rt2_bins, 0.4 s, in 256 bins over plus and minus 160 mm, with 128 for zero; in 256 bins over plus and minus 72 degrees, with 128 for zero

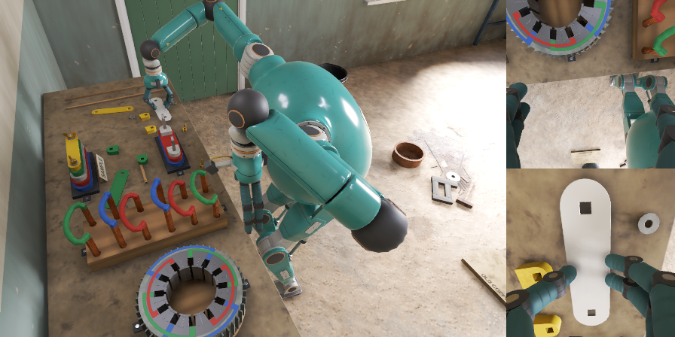R 443 -402 36, 0 1 -100, -97 -24 0, 29, tips 0 -24 145, 12 23 146, -12 23 146. L 269 357 271, 0 0 -100, 0 -100 0, 126, tips 0 75 145, 12 -74 147, -12 -74 147. Base. Camera 391 832 846, -20 -69 -70, -97 25 3

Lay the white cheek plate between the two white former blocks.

0 120 160 173 128 128 127 225 128 128 128 128 128 128 128 128 128 128 128 128 128 128 128 0 128 128 128 128 128 128 128 128 128 128 128 128
